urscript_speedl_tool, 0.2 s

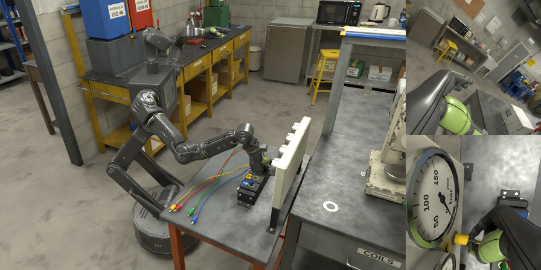R 271 776 931, 84 48 26, -36 84 -40, 0, tips 13 39 123, 16 58 126, 7 45 64, -10 43 57, -22 41 52. L 124 421 1759, 92 20 -32, -33 -1 -94, 96, tips 15 12 123, 21 -106 124, 4 -106 125, -13 -107 122, -28 -104 102. Base. Camera 947, -2 54 84, 100 3 0

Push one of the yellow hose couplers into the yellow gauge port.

speedl(in_tool([0.000, 0.000, 0.004, -0.04, -0.02, 0.01]), a=5) # right
rq_move(254) # right
set_thumb([-0.006, 0.009, -0.007]) # right
set_index([0.005, -0.007, -0.005]) # right
set_middle([0.000, 0.000, -0.006]) # right
set_ring([0.000, 0.005, -0.002]) # right
set_little([-0.001, 0.006, -0.005]) # right
speedl(in_tool([-0.001, -0.001, 0.002, 0.00, 0.00, 0.00]), a=5) # left
rq_move(0) # left
set_thumb([0.000, 0.000, 0.000]) # left
set_index([0.000, 0.000, 0.000]) # left
set_middle([0.000, 0.000, 0.000]) # left
set_ring([0.000, 0.000, 0.000]) # left
set_little([0.000, 0.000, 0.000]) # left
set_base([0.000, 0.000, 0.00])
